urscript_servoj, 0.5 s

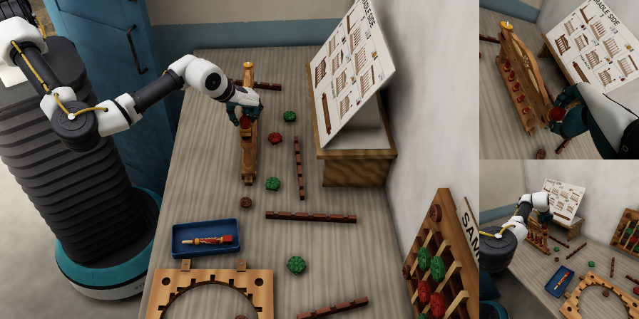R joints 3 66 99 60 -61 11, 461 -520 241, -1 -1 -100, 100 -1 -1, 30, tips 16 24 124, 24 69 125, 6 70 126, -10 41 56, -22 41 51. Torso joints 448. Base. Camera 42 -1302 1024, 31 61 -73, 86 -51 -6
servoj([0.0582, 1.1484, 1.7334, 1.0399, -1.0697, 0.1842])
rq_move(175)
set_thumb([0.016, 0.024, 0.124])
set_index([0.024, 0.069, 0.125])
set_middle([0.006, 0.070, 0.126])
set_ring([-0.010, 0.041, 0.056])
set_little([-0.022, 0.041, 0.051])
set_torso([0.448])
set_base([0.000, 0.000, 0.0000])

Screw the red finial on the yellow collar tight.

servoj([0.4675, 0.9888, 1.3187, 1.4245, -1.5094, -0.9308])
rq_move(180)
set_index([0.024, 0.068, 0.126])
set_middle([0.006, 0.068, 0.125])
set_little([-0.022, 0.040, 0.051])
set_base([0.000, 0.000, -0.0001])
